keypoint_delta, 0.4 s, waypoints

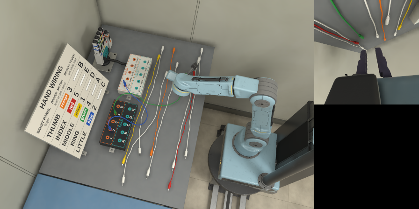R 140 1193 718, 7 78 62, -90 -22 37, 19. Base. Camera 1296, 1 90 43, 100 -1 0

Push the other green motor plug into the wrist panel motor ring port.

R537552522504463540507477522
